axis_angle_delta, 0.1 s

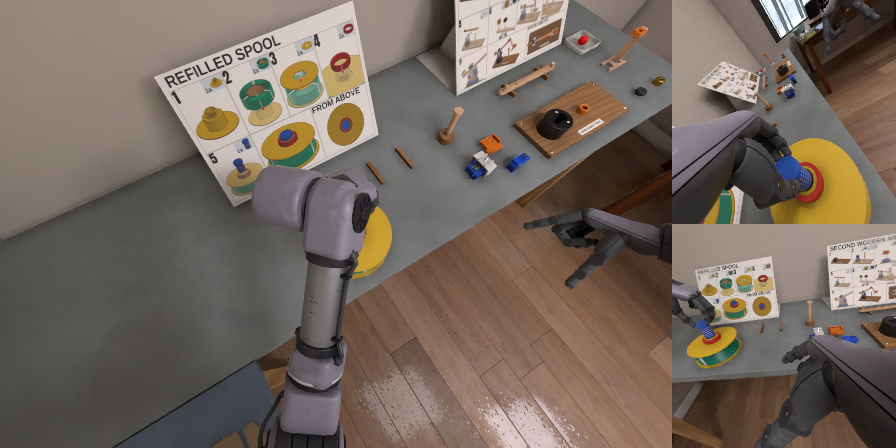R 598 -108 125, -35 56 -75, 90 41 -11, 71, tips 15 -12 123, 26 105 125, 5 43 74, -11 40 66, -27 38 60. L 604 254 135, 0 0 -100, -79 61 0, 31, tips 15 -24 124, 22 -69 125, 5 -71 125, -12 -43 56, -28 -40 50. Base. Camera 369 246 646, 39 7 -92, 16 -99 -1

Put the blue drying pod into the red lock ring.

right position: 0.0 0.0 0.0; gripper: 7.2; thumb: 0.0 0.0 0.0; index: 0.0 0.0 0.0; middle: 0.0 0.0 0.0; ring: 0.0 0.0 0.0; little: 0.0 0.0 0.0
left position: 0.0 0.0 -0.5; gripper: 1.6; thumb: 0.3 -2.5 -0.7; index: -0.1 1.2 -0.3; middle: 0.0 1.3 -0.4; ring: 0.0 0.0 0.0; little: 0.0 0.1 0.0
base: 0.0 0.0 0.0
